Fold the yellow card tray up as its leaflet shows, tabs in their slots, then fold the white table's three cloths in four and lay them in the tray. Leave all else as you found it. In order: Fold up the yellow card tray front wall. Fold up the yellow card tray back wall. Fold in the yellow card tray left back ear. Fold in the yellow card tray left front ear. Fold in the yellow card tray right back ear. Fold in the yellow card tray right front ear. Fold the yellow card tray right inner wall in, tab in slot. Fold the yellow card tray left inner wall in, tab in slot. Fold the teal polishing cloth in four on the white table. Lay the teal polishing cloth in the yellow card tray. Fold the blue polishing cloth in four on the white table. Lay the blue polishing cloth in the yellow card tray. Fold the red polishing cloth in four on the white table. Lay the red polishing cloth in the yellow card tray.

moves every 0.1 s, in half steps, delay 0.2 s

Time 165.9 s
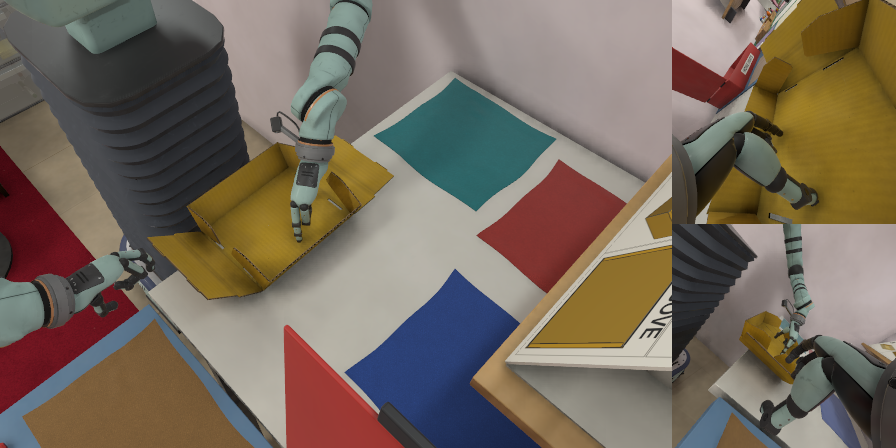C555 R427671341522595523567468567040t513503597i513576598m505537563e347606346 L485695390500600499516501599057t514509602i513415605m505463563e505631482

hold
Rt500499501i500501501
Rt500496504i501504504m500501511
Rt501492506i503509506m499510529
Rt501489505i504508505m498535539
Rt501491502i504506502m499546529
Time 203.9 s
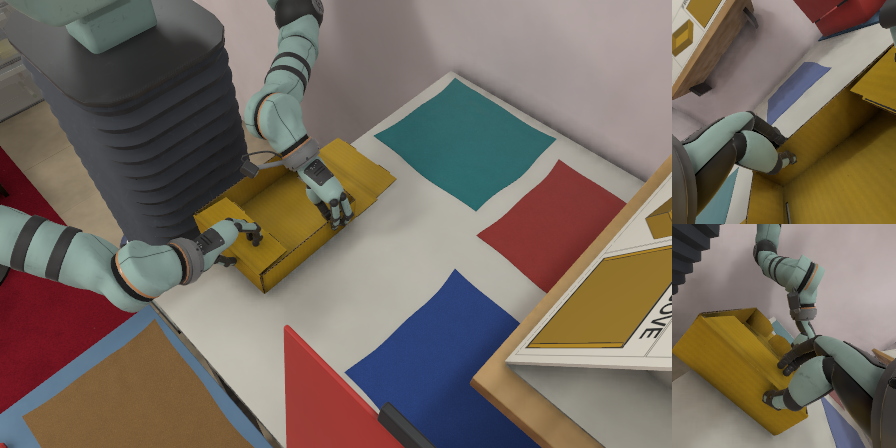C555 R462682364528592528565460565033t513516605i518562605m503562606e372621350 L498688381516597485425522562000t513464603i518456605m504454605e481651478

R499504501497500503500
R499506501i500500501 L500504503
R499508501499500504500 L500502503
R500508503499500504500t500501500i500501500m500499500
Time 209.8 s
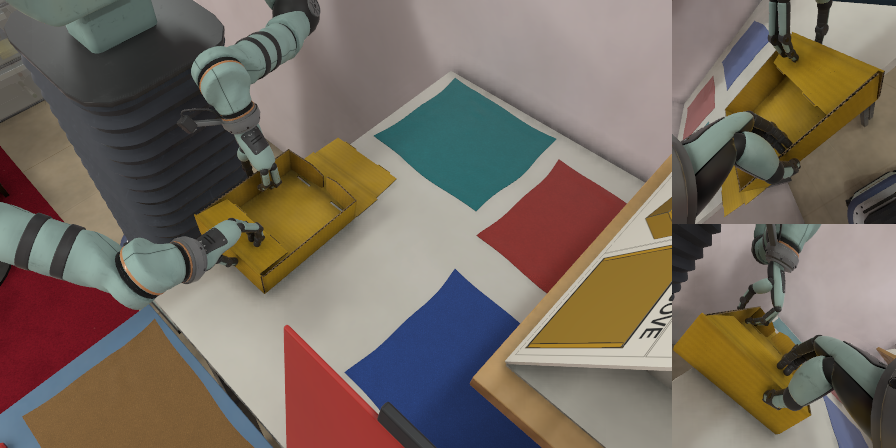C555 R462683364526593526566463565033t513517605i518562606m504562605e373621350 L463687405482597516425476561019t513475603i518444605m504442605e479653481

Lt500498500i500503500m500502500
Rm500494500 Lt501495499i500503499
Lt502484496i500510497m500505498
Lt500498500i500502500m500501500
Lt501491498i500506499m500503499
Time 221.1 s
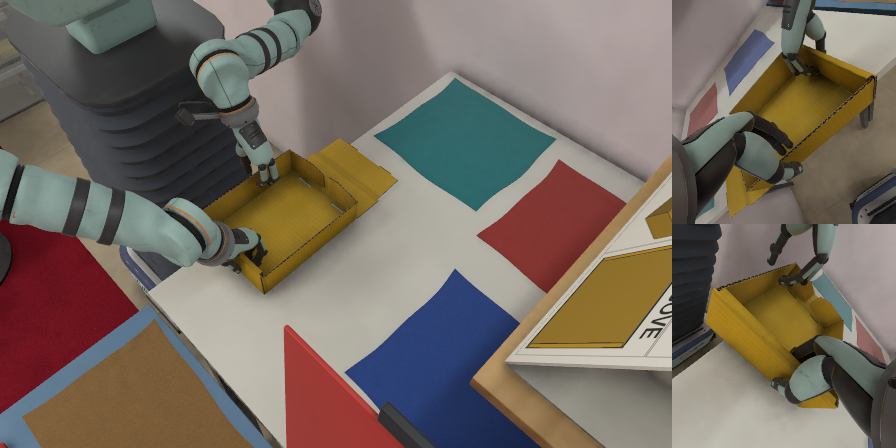C555 R460693362490599491572513568004t513534602i518550604m503551604e389606348 L463683405484598515427478565020t513477604i518445605m503445605e480653481

L497474497489522491500e531482503
L496476496490524493500
L493484490493526496500
L492492483493528498500
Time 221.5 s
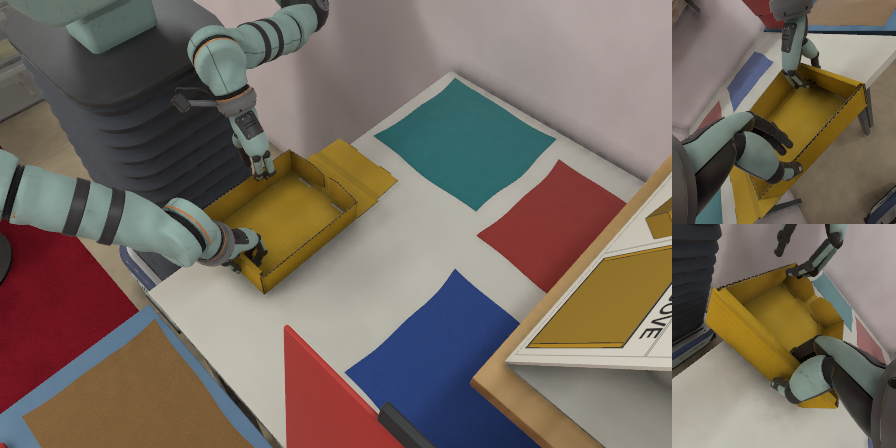C555 R460693362490599491572513568004t513534602i518550604m503551603e389606348 L463678404491599511436486575020t513477604i518445605m503445605e484651482

Rm501488494 L490496481493530498500
L490498481494530500500
L492496480493530501500
L492496480493530501500
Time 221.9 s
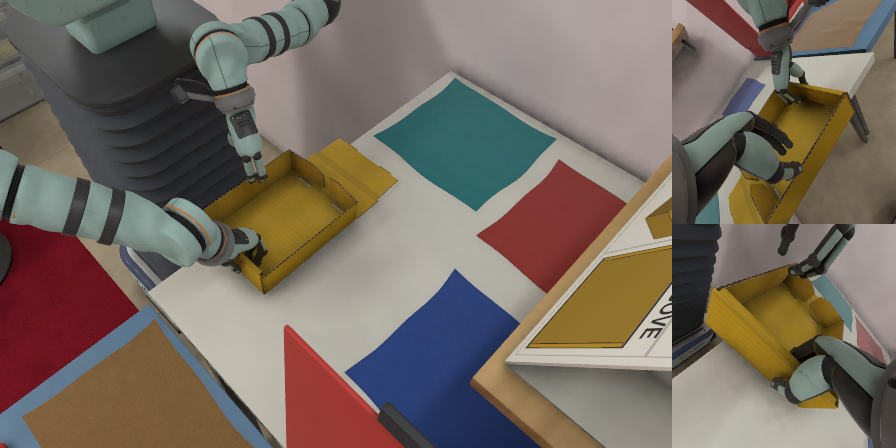C555 R460693362490599491572513568004t513534602i518550604m503551603e389606348 L461677400496600507453492588020t513477604i518445605m503445605e490647481

L490496481493528501500
L490496481493528501500
L490498481493530501500
L490498481494530500500
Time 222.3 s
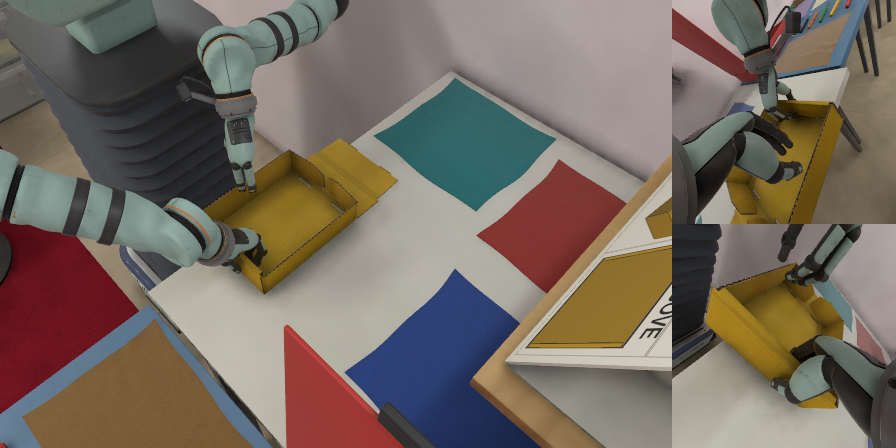C555 R460693362490599491572513568004t513534602i518550604m503551603e389606348 L459676395497600503474496597020t513477604i518445605m503445605e494643480

L492496480493530498500e517478489
L492494480492530500500
Rt503528484m501487493 L490496481493530501500
L490496481493528501500
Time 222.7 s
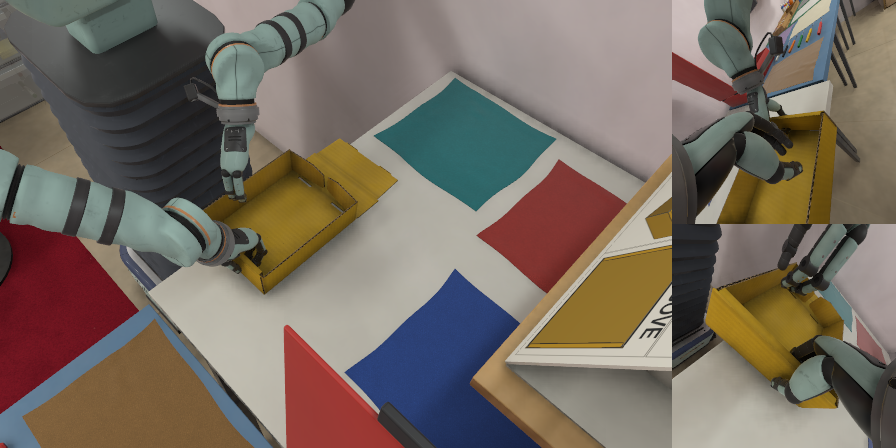C555 R460693362490599491572513568004t513534602i518550604m503551603e389606348 L458676391497600499497501600020t513477604i518445605m503445605e497639478

L492496480494528500500
L490498481494530500500
L490498481493530501500
L490496481493530501500
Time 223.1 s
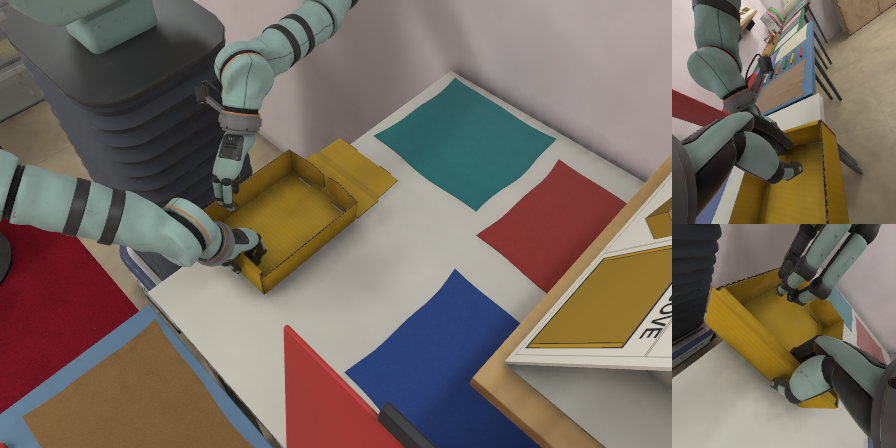C555 R460693362490599491572513568003t513534602i518550604m505551603e389606348 L456676386497600495520506598020t513477604i518445605m503445605e499635475

L490496481494530500500
L490496481494530500500
L492498483496526501500
L493502487496522501500
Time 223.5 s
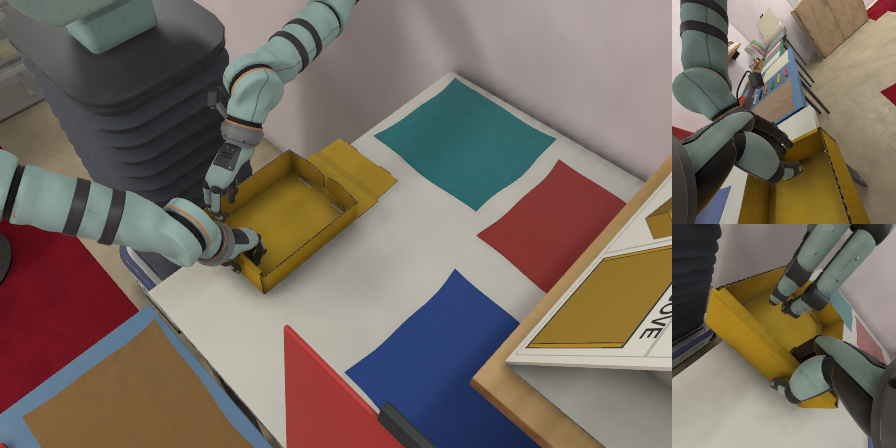C555 R460693362490599491572513568003t513534602i518550604m505551603e389606348 L454676381495599491542510590020t513477604i518445605m503445605e500631471

L493504490496520501500
L493504490499518501500
L496506496500512500500
L497506500
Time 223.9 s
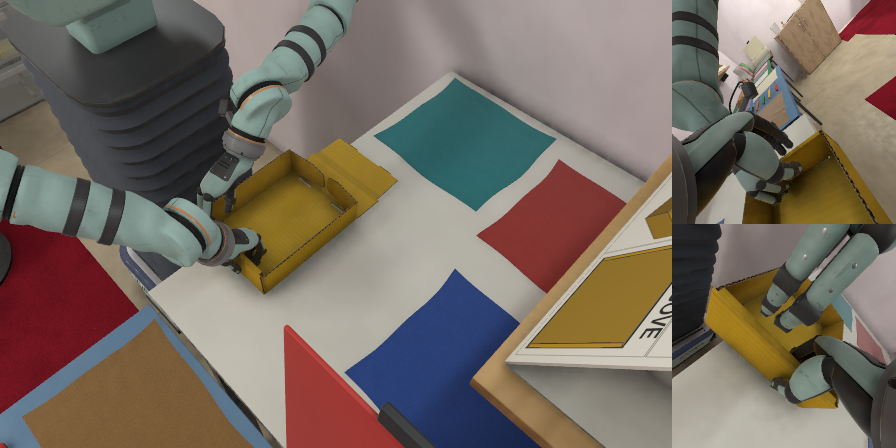C555 R460693362490599491572513568003t513534602i518550604m505551603e389606348 L452677378492599489557513581020t513477604i518445605m503445605e500628466

L499508501
L499506501
L500502503
Ri498480490m499486492 L500500503
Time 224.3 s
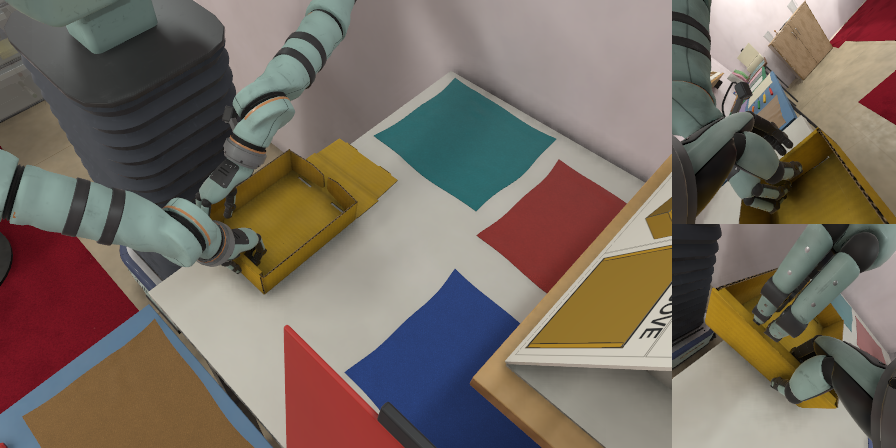C555 R460693362490599491572513568003t513534602i518550604m505551603e389606348 L452679377492599490562513578020t513477604i518445605m503445605e498628465

hold
hold
Rt503526486i497482492m503487492 L499500501
Rt502522489i497485494m504488493 L499502501
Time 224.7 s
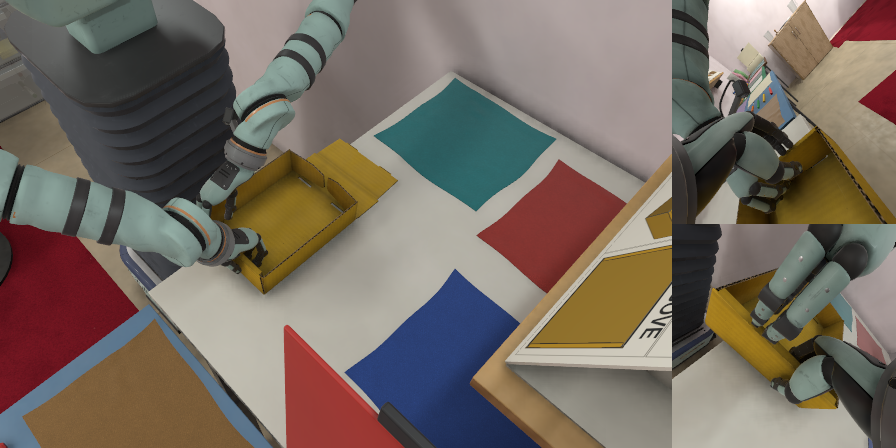C555 R460693362490599491572513568004t513534602i520549604m501550603e389606348 L452680377492599490561513578020t513477604i518445605m503445605e498629465

Rt501519492i497487495m503489494 L500504503
Rt500517493i497488495m502490495 L500506503
Rt500515494i498489496m501491496 L500508503m500499501
Ri499490496m501492496 L500510503
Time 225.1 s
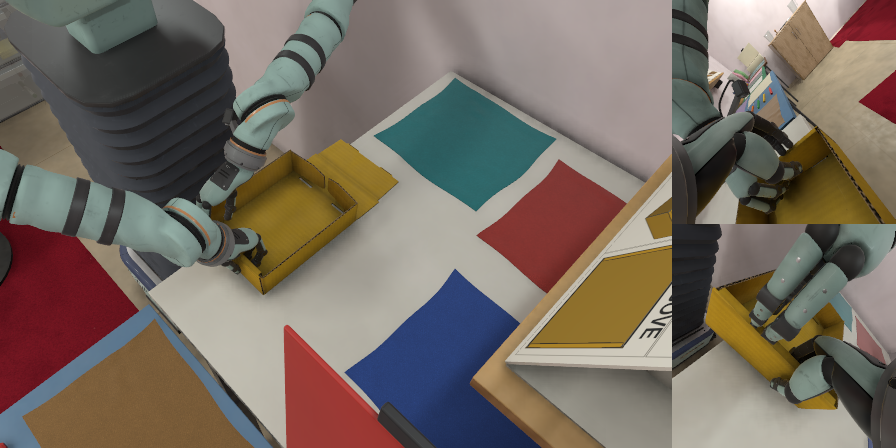C555 R460693362490599491572513568004t514533603i518550605m503550603e389606348 L452680377491599489561514578020t513477604i518445605m503445605e498629465

Rt501514494i500491496m500493496 L500512503
Ri500492497m500493497 L500512503m500498502
Rt501513495
Ri500492497m500494497 Lm500497503
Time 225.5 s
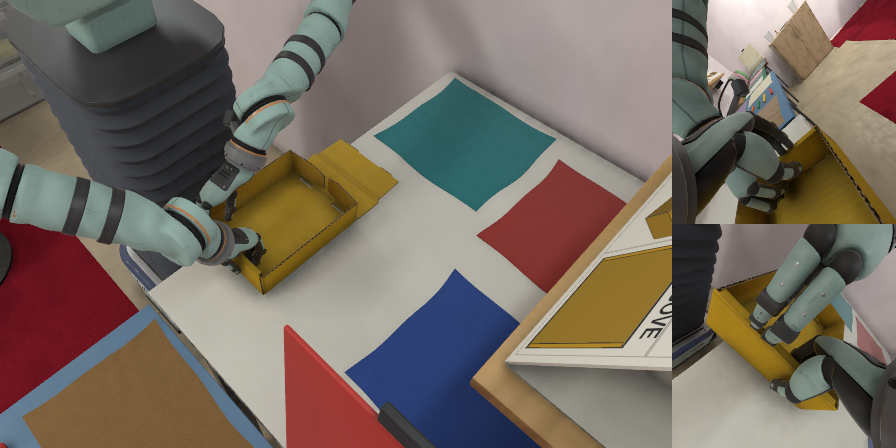C555 R460693363490599491572514568004t513533603i517550604m504550603e389606348 L451681376491599489561514578020t513477604i518445605m503445604e497629465

Rt501512495
Lm500497504
hold
Lm500496504
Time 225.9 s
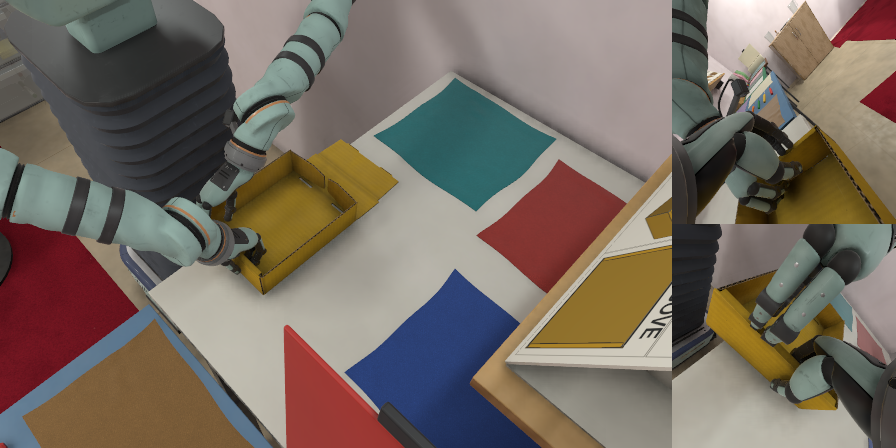C555 R460693362490599491572514568005t513533603i517550604m504550603e389606348 L451681376491599488561515578019t513477604i518445605m503445603e497629465

L501506504503504500500
L503500503503508500500m500495504
L503498503503510500500
L504496504503512500500
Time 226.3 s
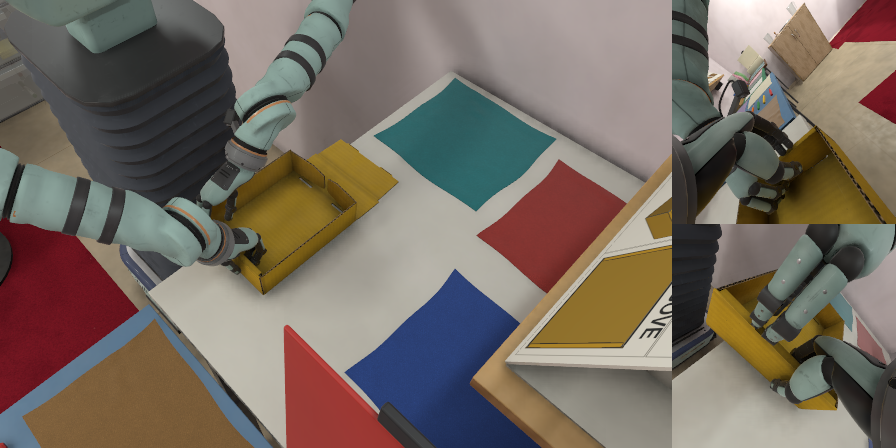C555 R460693362490599491572514568005t513533603i517550604m504550602e389606348 L452680377491599489563515576020t513477604i518445605m503445605e498629465

L504500504501510499500
L503504503500506500500
L500508503m500499500
L500510503
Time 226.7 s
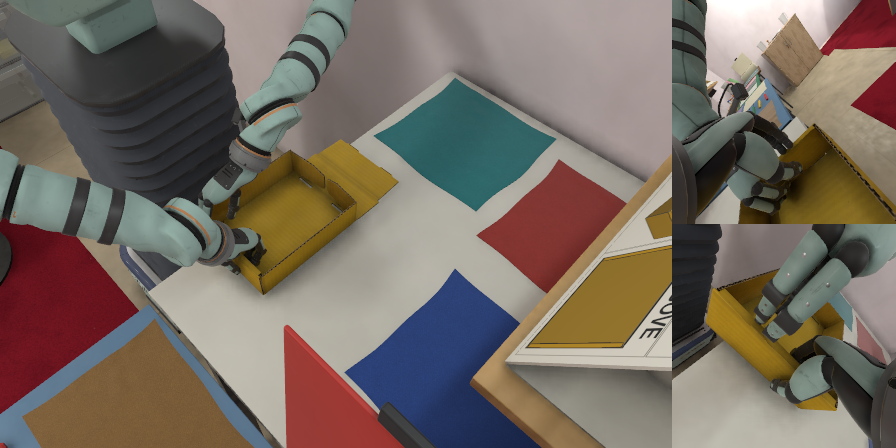C555 R460693362490599491572514568005t513533603i517550604m504550602e389606348 L453680377490599490568514572021t513477604i518445605m504442607e498628464

L500514503
L500516503m500500501
L500520503m500500501
L500522503m500500501
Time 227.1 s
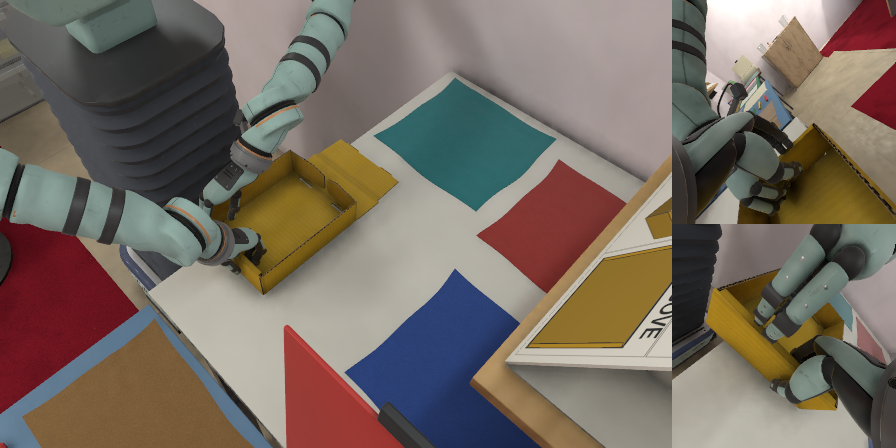C555 R460693362490599491572514568005t513533603i517550604m504550602e389606348 L452680377489599489569515571021t513477604i518445605m504443605e498629465

L501526504m500500501
L501528504
Li500499501m500500502
hold
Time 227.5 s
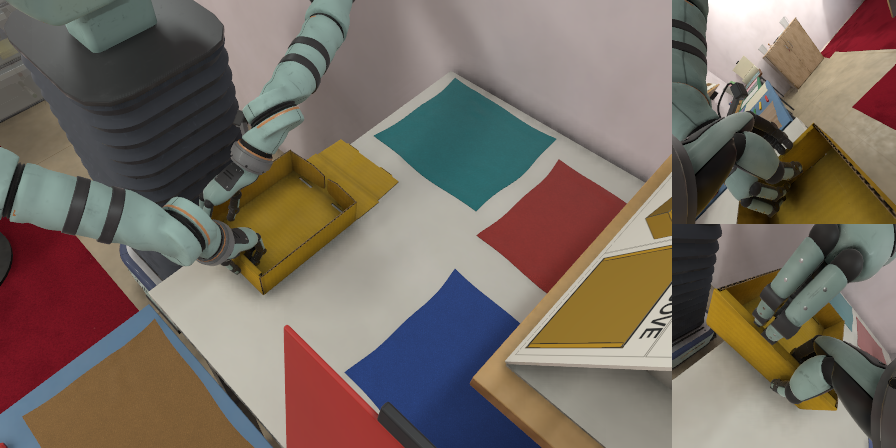C555 R460693363490599491572514568005t512533603i517550604m504550602e389606349 L452681377489599488569516571020t513477604i518445605m504443605e497629465

Li500498501
Lm500500502
hold
Rt501509497i500495498m500495498
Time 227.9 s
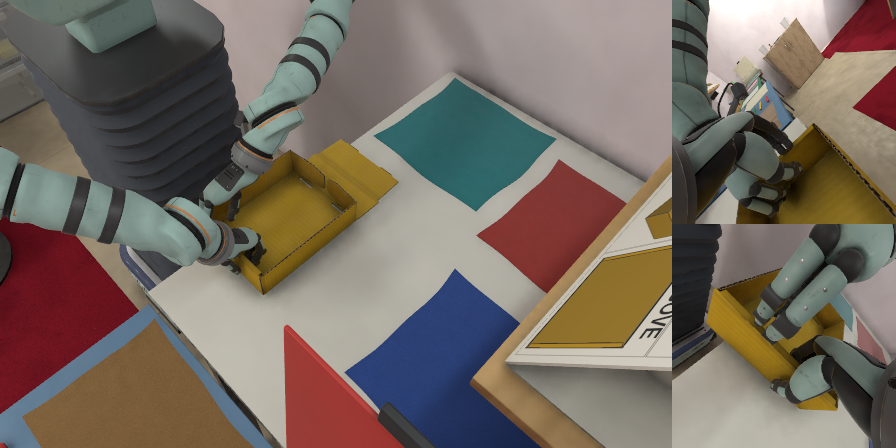C555 R460693363490599491572514568005t512533603i517550604m504550602e389607349 L452681377488599488568517571020t513477604i518446605m504444605e497630465

Rt500503499i500498499m500499499 Li500497501
Rt500499500i500501500m500501500 Li500497502
Rt500499500i500501500m500501500 Lm500501503
Rt500498500i500502500m500502500
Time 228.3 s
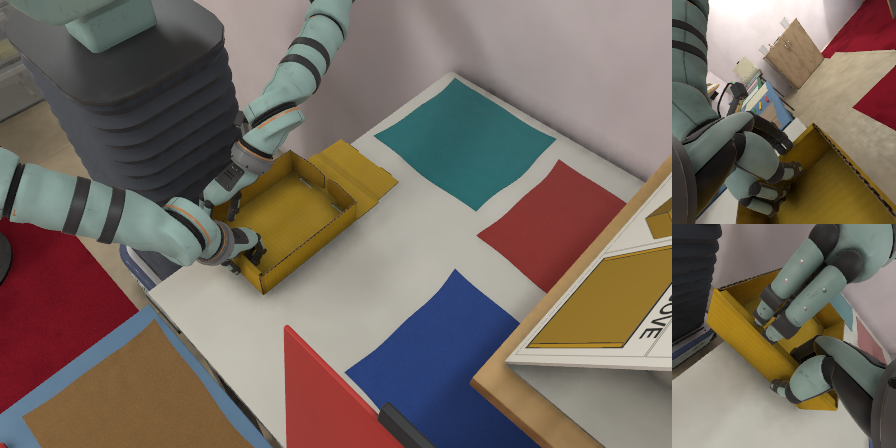C555 R460693363490599491572514568006t512532603i517551604m504551603e389607349 L452681377488599488569517571020t513477604i518445605m504444605e497630465

R499498499t500498500i500502500m500502500 Li500496501
Rt500493500i500505500m500505500
Rt500492501m500505502 Li500495501m500501502
Rt501493501i500504501m499504502
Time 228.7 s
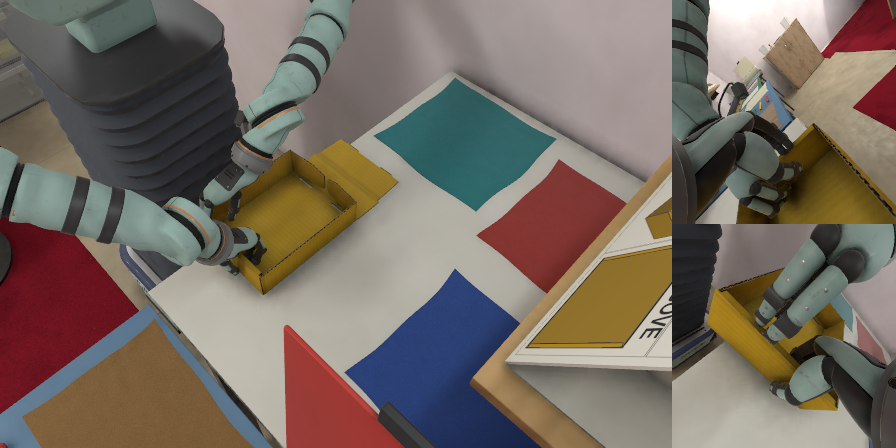C555 R460693363490599491572514568011t512530603i517553605m504553603e389607349 L452681377488599488569517571020t513477604i518446605m504444606e497630465

Rt501495501i501502501
Li499494501m500501501
hold
Ri500501500
Li500494501
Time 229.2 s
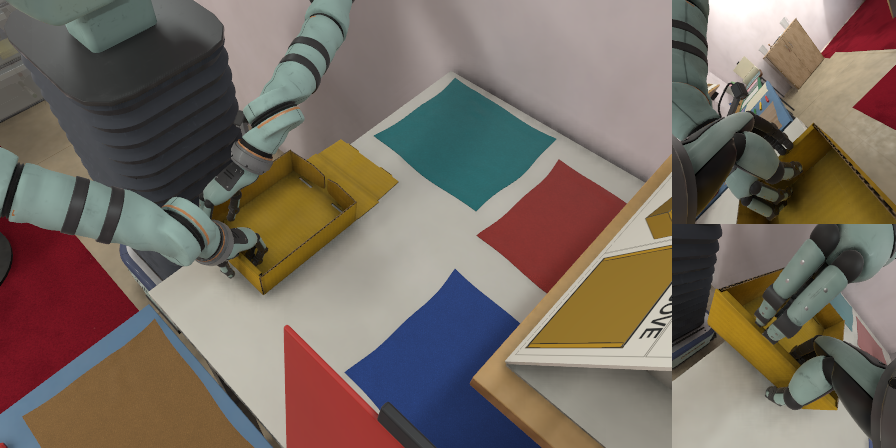C555 R460693363490599491572514568024t513521604i518558606m503558605e389607349 L452681377488599488569517571020t513477605i517446605m503444605e497630465

Li500494501
Li500493501
hold
Li500493502
R500500497
Lm500502502
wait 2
L500520503
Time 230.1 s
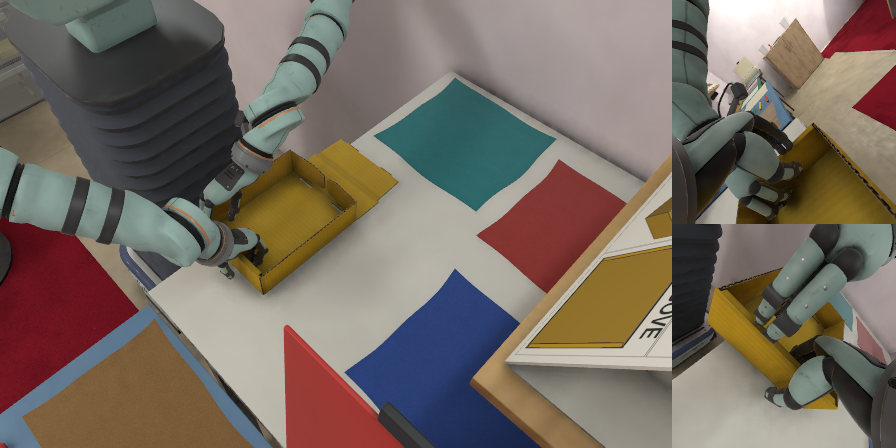C555 R460693362490599491572514568025t513521604i518559606m503558605e389607349 L452681377488599488569517571020t513477605i518445605m503443605e497630465

L500514503i500492502
R500498500 L500508503
L500504503m500503501
L500498503i500501500
L501492504i500505498
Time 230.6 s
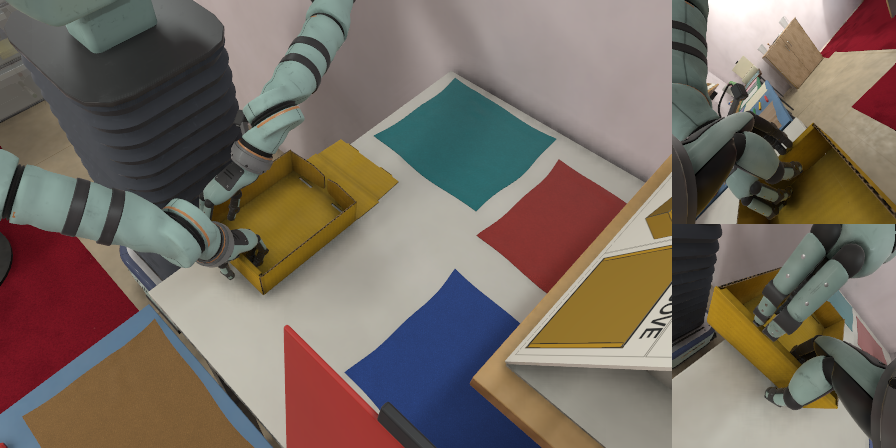C555 R460693362489599491572514568025t513521604i518559606m503558605e389607348 L452681377489599489569516571023t513477605i518440607m503444606e497629465

L504484507501498499500i500506498
L505476511m500500499
L504482510500498500500m500498499
Lm500498499
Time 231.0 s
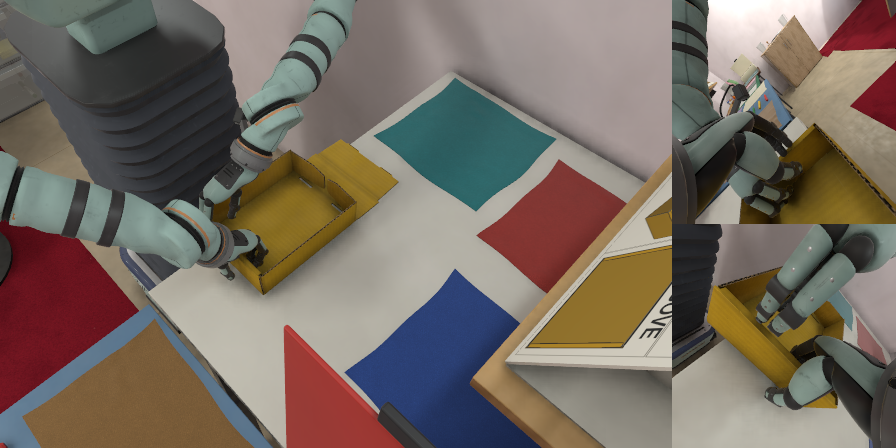C555 R460693362490599491572514568025t513521604i518559606m503558605e389606348 L453679377490599490568514572020t513477604i517443605m503446607e499628465

hold
hold
R500486503503500497500 L515496519499494501500t500502500i500498500m500497500
R501474504506500494500 L529494536494488503500t500503500i500497500
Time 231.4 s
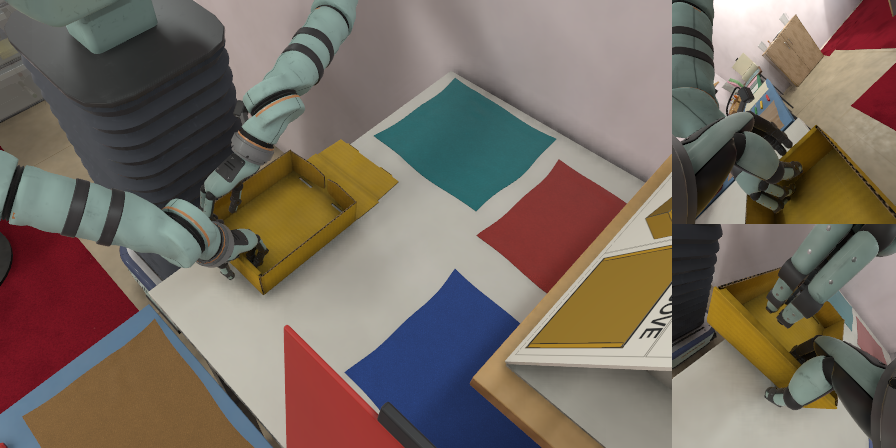C555 R460693362490599491572514568025t513521604i518559606m503558605e389606348 L454677378490599490568514572020t513477605i518444605m503444605e500627466

R501468504504502493500 L536494543491486506500t500505500i500495500m500495500
R500468506504502493500 L536494543493486507500t500502500i500498500m500498500
R501470504506504494500 L535494542493484507500t500505500i500495500m500495500
R501470501506506494500 L535496541493486504500t500502500i500498500m500498500
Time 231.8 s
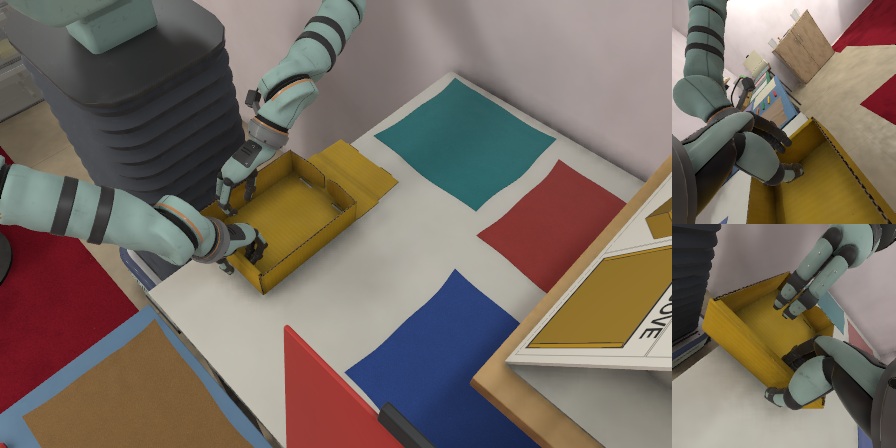C555 R460688362494600494573508568025t513521604i518559606m503558605e386605347 L460676385488598485561519577028t513481605i518440605m503440606e504628475

R501470504504506496500 L535494542493486504500t500506500i500494500m500494500
R501470504504506496500 L532494539494486506500t500505500
R501470504504506496500 L518496524496492504500
R500472503504506496500 L506498509
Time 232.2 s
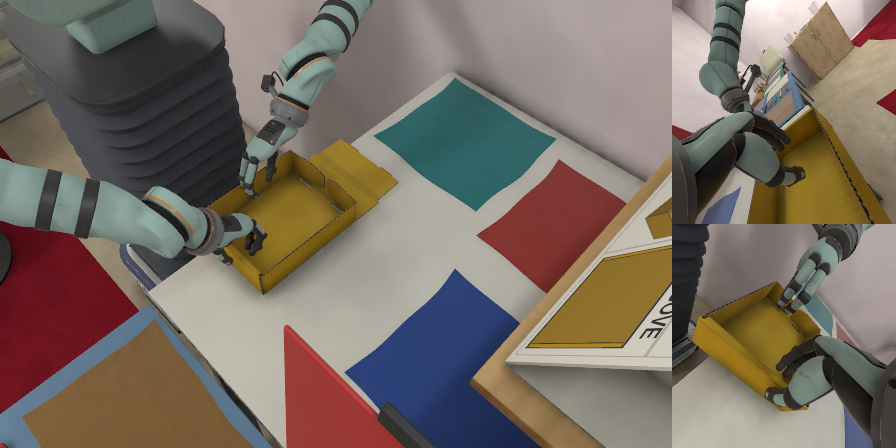C555 R461682363497600498576503565025t513521604i518559606m503558605e383602345 L468675394487597478551526582037t513485605i518436605m503436606e508629489

R500482503
hold
hold
hold
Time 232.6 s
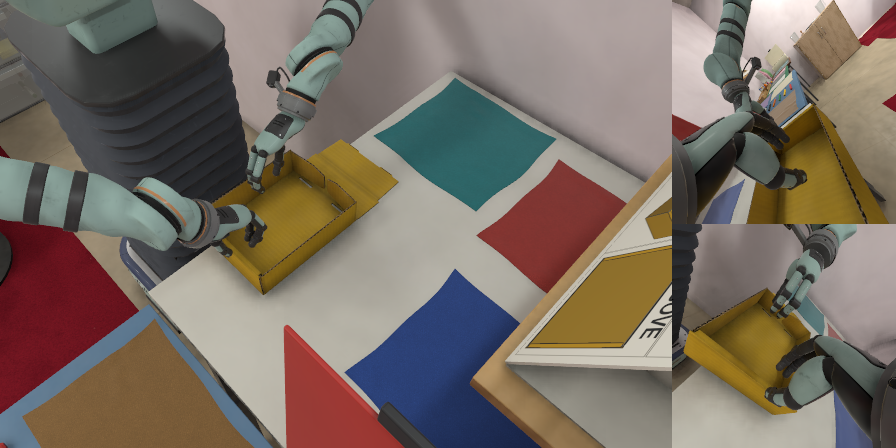C555 R461678363500600501578500563025t513521604i518559606m503558605e381600345 L470675395486596476549528583041t513488605i518434605m503433606e509630493

R497498503
hold
R500498503 L500498503
R503498506 L501498504 B500498500
R506496509 L506498509 B500495500
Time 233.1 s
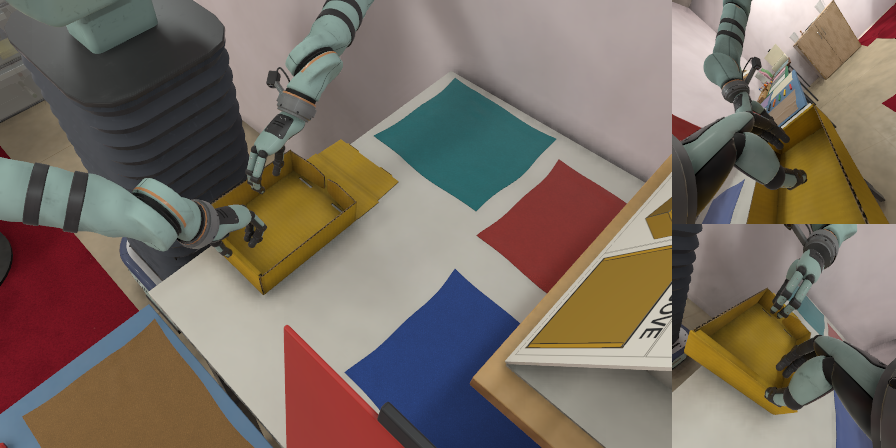C555 R461678363500600501578500563025t513521604i518559606m503558605e380600344 L470675395486596476549527583042t513488605i518433605m503433606e509630493

R507496510 L507498510 B500493500
R510498513 L508498511 B500491500
R513498516 L513498516 B499490500
R515496519 L515496519 B499488500
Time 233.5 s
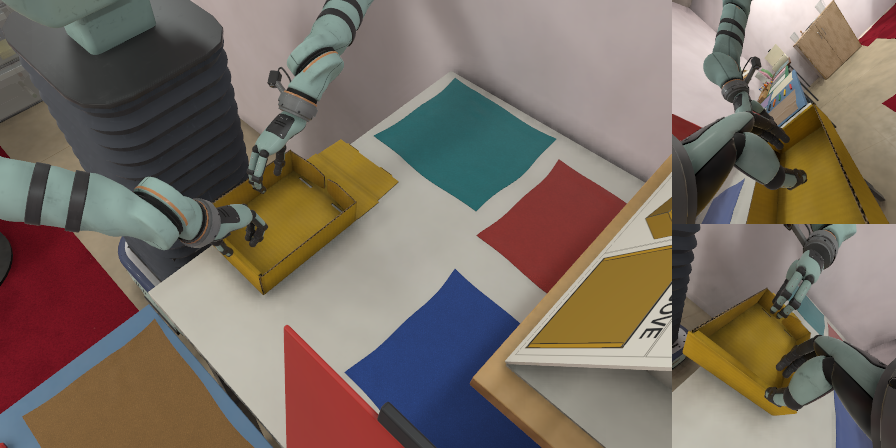C555 R461678364499600501578500563025t513521604i518559606m503558605e381600344 L470675396486596476549528583042t513488605i518433605m503433606e508629494

R518496521 L518496521 B500486500
R518498521 L519498523 B500486500
R520498520 L520498520 B500485500
R522498523 L521498522 B500484500
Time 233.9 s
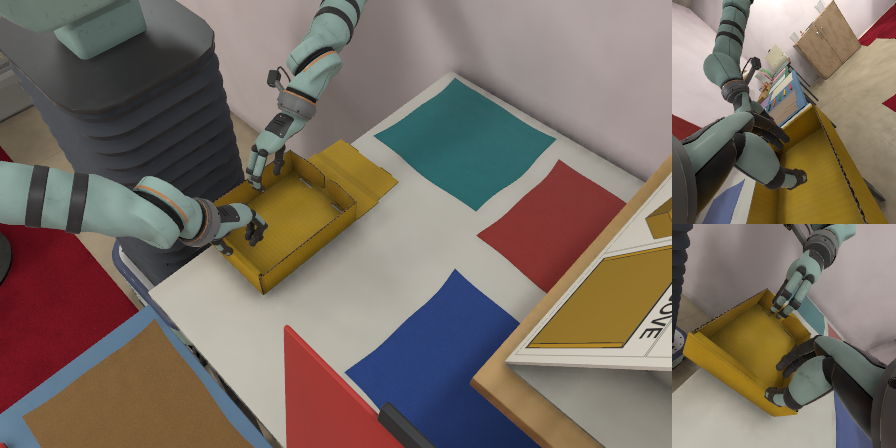C555 R461678364499600501578500563025t513521604i518559606m503558605e381600341 L470675396486596476549528583042t513488605i518433605m503433606e506628494

R519496523 L519498523 B500485500
R518496521 L517496523 B499486500
R519496523 L518496521 B499486500
R517496523 L517498520 B500487500
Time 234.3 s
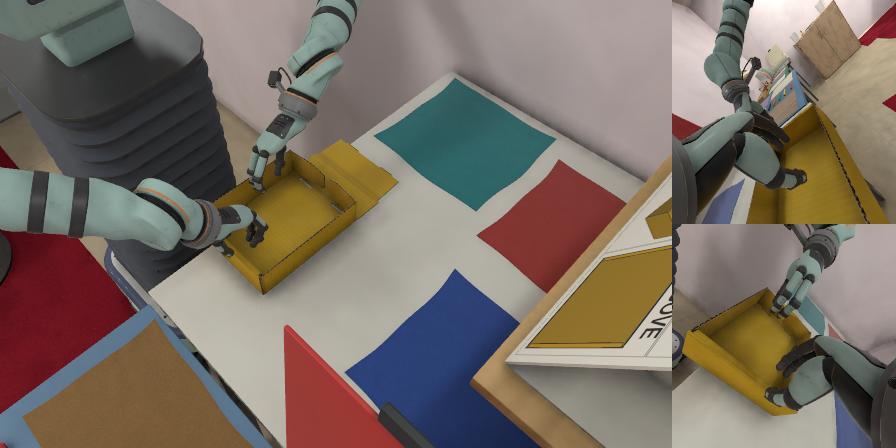C555 R462678364499600501578500563025t513521604i518559606m503558605e381600338 L470675396486596476549527583042t513488605i518433605m503433606e502626495

R508496517 L510498516 B500488500
R503496511 L503496511 B500489500
R498496510 L498494510 B500491500
R498498507 L498496507 B500494500
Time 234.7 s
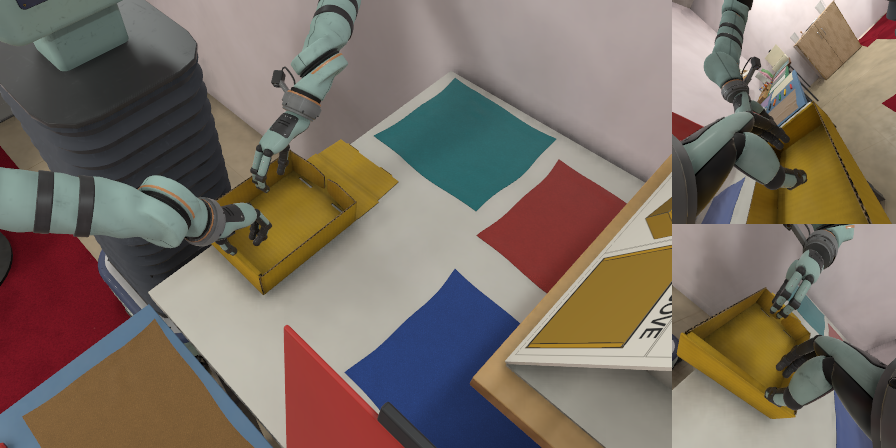C555 R463678364499600501578501563025t513521604i518559606m503558605e381600336 L472676396486596476549528583042t513488605i518433605m503433606e499624495

R501498507 L498498507 B500497500
hold
hold
hold
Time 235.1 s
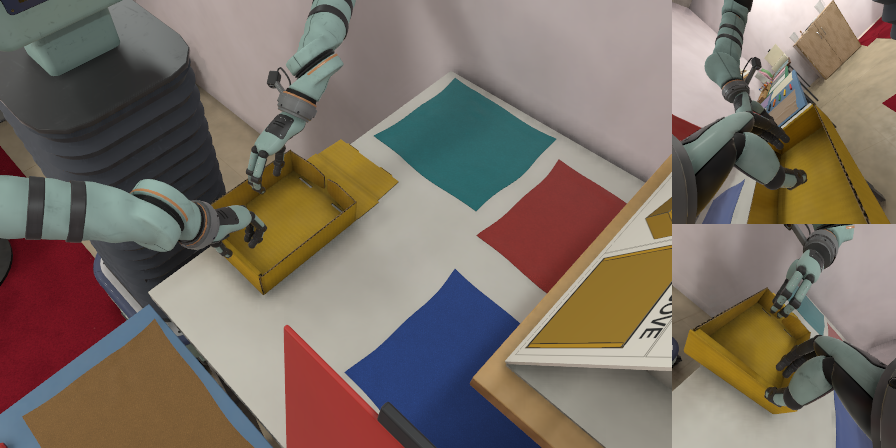C555 R461678363499600501578500563025t513521604i518559606m503558605e380600334 L470675395486596476549527583042t513488605i518433605m503433606e497623495

hold
hold
hold
hold
